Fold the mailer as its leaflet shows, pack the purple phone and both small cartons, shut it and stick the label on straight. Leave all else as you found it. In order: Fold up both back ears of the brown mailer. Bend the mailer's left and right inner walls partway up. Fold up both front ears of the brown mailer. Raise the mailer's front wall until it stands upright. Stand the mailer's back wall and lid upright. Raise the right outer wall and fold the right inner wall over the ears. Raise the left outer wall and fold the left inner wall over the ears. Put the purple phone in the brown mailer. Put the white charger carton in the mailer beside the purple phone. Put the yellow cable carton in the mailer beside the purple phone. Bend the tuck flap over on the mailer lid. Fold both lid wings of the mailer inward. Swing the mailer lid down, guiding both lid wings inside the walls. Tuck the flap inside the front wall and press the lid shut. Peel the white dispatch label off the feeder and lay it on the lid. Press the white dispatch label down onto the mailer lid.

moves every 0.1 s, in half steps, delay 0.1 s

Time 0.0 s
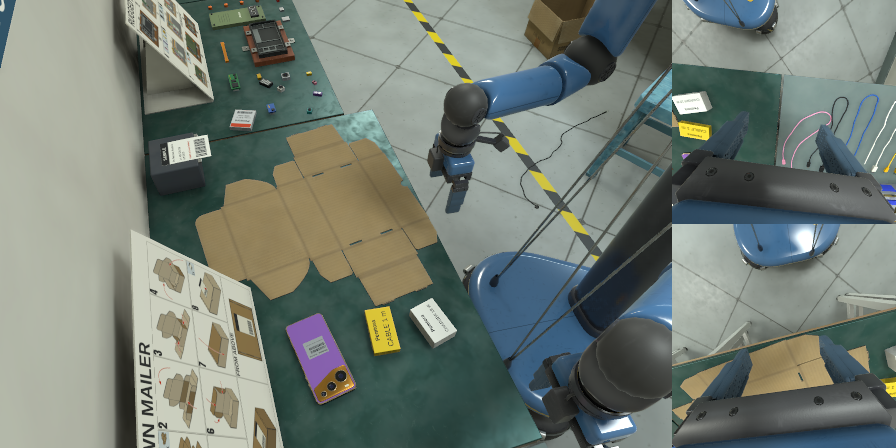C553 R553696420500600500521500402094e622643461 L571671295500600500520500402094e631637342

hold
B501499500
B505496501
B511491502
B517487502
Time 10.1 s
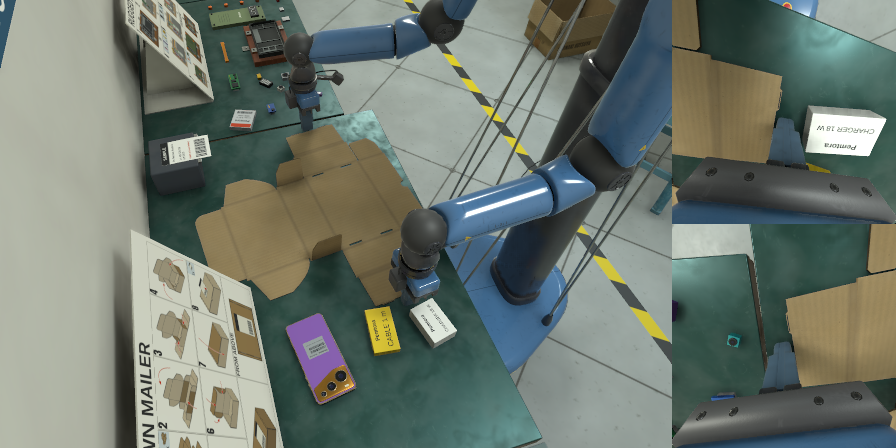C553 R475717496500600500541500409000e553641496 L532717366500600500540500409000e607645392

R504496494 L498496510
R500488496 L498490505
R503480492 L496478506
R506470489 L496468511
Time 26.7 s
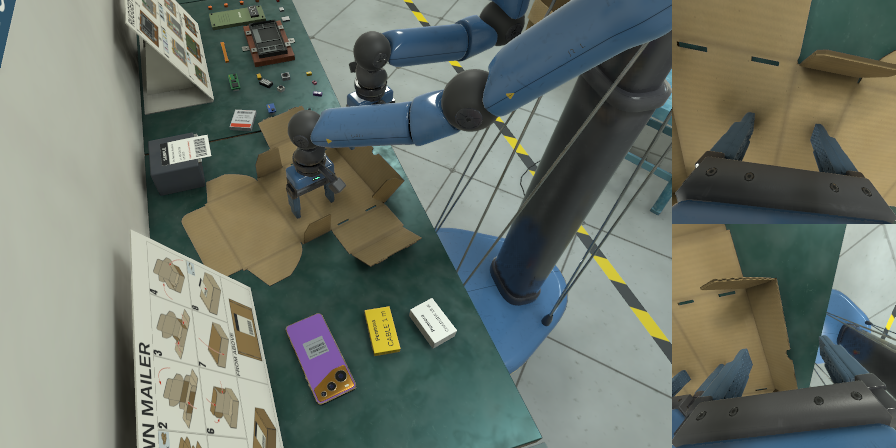C553 R513700465500600500584500554094e584644499 L482716428500600500415500447079e551625407

R489550494
hold
hold
hold
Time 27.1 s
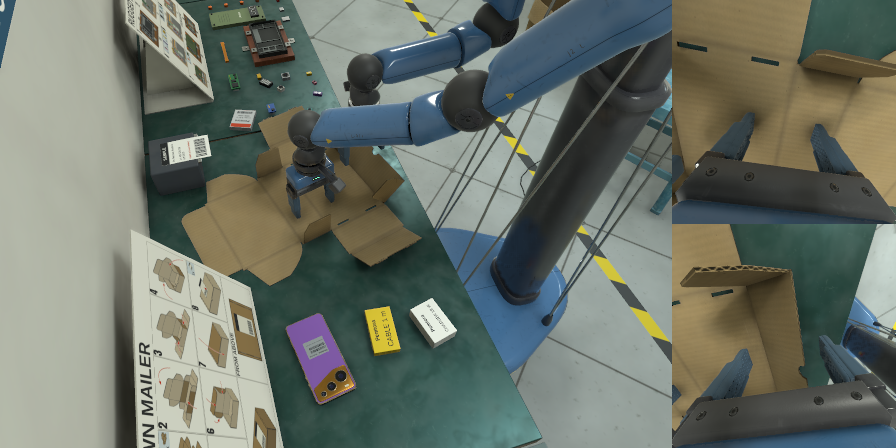C553 R511710464500600500585500553094e582644498 L482716428500600500415500447079e551625407

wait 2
R494502501
R492504501
R492504501
R494502501
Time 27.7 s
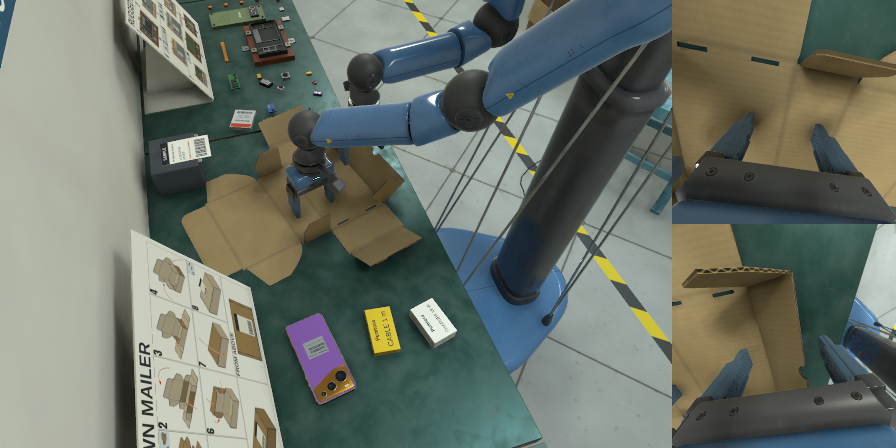C553 R510710464500600500585500553094e582644498 L482716428500600500415500447079e551625407

hold
hold
R489500496500500500460
R481496493500500500460
R479496492500500500460
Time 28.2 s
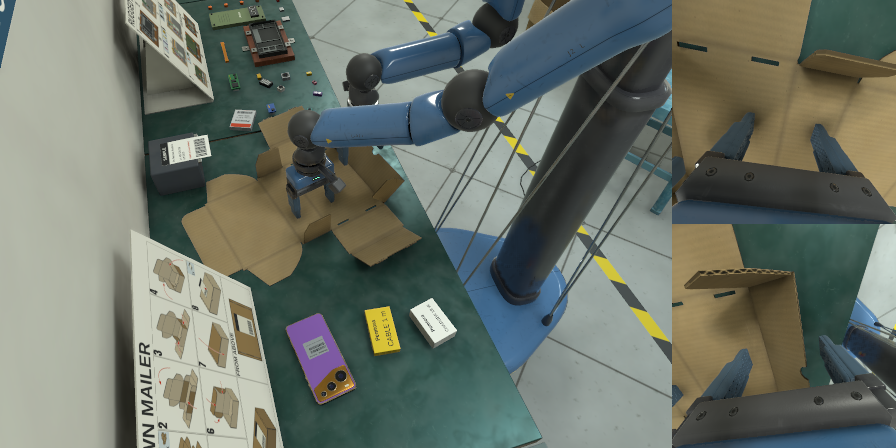C553 R510710464500600500585500553094e581645497 L482716428500600500415500447079e551625407

R481496491
R481496491
R478496490499500498460
R467500484497500503460
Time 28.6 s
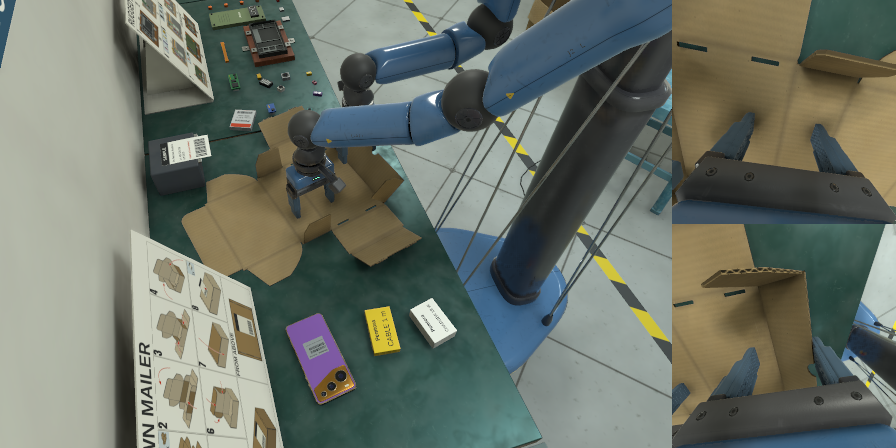C553 R507708463501600501585499553073e578645496 L482716428500600500415500447079e551625407

R469506485499500503460
R479506492498500501460
R489508496498500501460 L504520500
R490514498499500503460 L506500499
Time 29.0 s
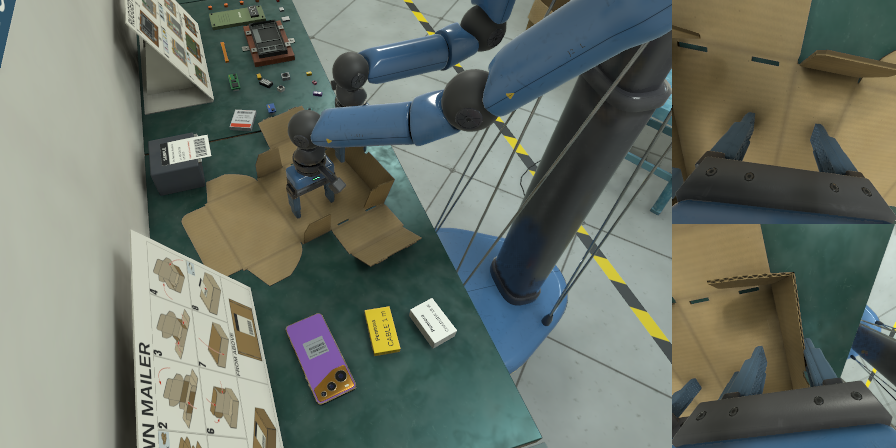C553 R504706460501600500584499553051e574644494 L482716428500600500415500447079e551625407

R492518497499500503471 L506478495
R504520494 L503470483
R520520486500502500500 L507480466
R535520471 L516492442500502500500
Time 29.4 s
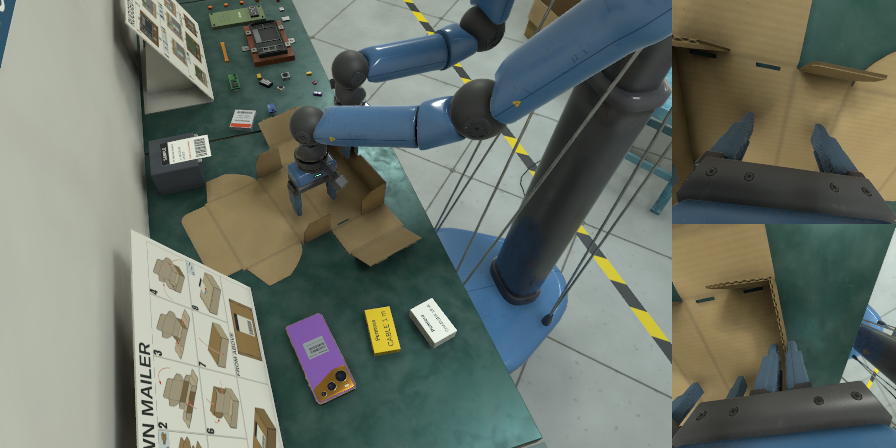C553 R503705460500600500585500553005e575645494 L483713426500600500415500447080e556629405

R548520461499504498500 L518496424500504500500
R550520464501504497500 L518500428500504500500
R541520475 L513500446
R525520488500502496500 L507500473500502500500
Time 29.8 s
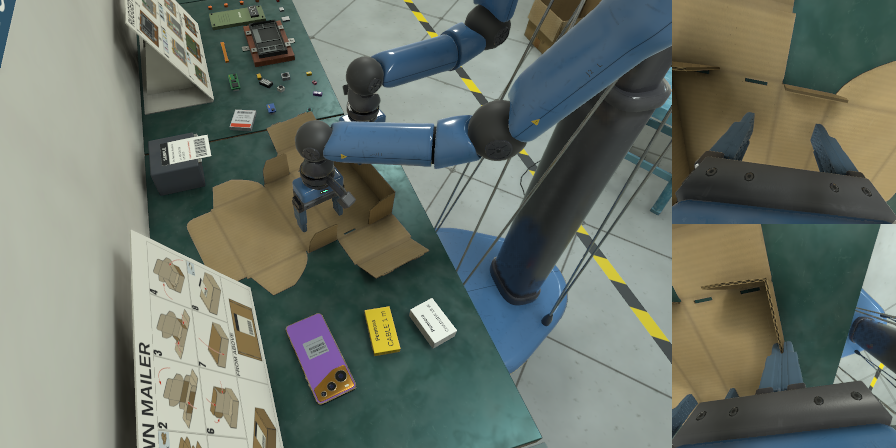C553 R510705453498600499586502551003e578645496 L487711412500600500414500449080e564634399

R514520498 L501500493
hold
hold
hold
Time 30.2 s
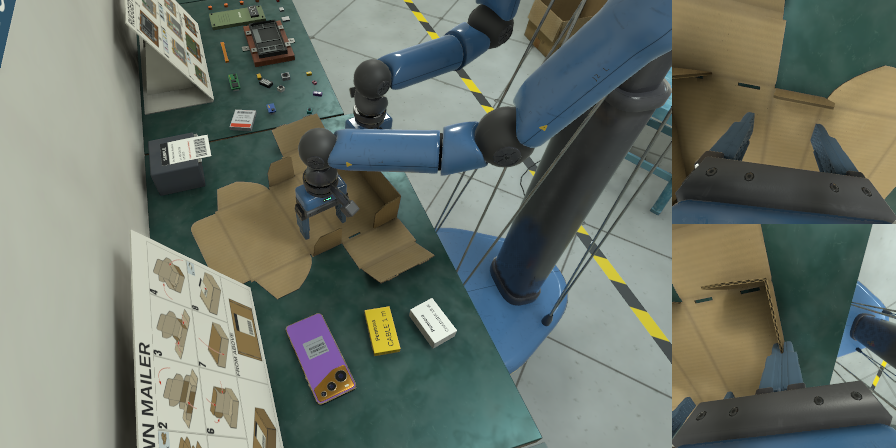C553 R512705451498600499587503550003e579645497 L488711409500600500414500449080e565635397

hold
L497502499
hold
L497502499
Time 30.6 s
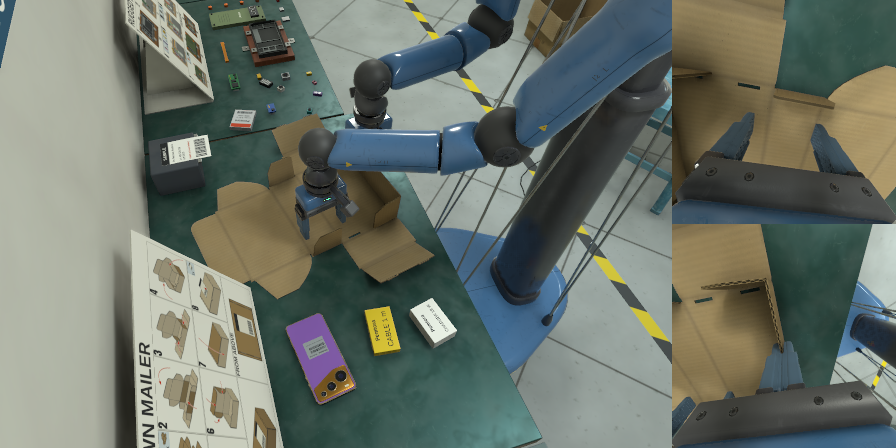C553 R512705451498600499587503550003e579645497 L488711409500600500414500449080e565635397

hold
hold
R504520500 L497500475
R500520500 L500500452
R496520500 L510502445
